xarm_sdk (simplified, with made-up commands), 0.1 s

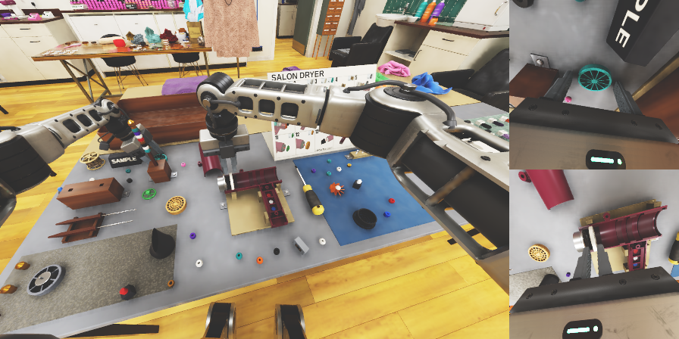R 449 80 108, 0 -1 -100, 25 -97 1, 13. L 581 379 14, 9 -33 -94, 97 25 0, 75. Base. Head 1 47. Camera 119 2 455, 68 2 -73, 2 -100 0
right.set_servo_cartesian([448.6, 80.1, 107.8, 179.6, -0.1, 14.3])
right.set_gripper_position(99)
left.set_servo_cartesian([581.4, 378.6, 14.1, -180.0, 19.9, 104.7])
left.set_gripper_position(582)
base.move(0.0, 0.0, 0.0)
head.move(1.4, 47.0)

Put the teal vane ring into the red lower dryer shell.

right.set_servo_cartesian([448.7, 80.2, 114.8, 179.5, 0.1, 14.3])
left.set_servo_cartesian([581.6, 378.6, 14.0, -180.0, 19.8, 104.6])
base.move(-0.1, 0.0, 0.0)
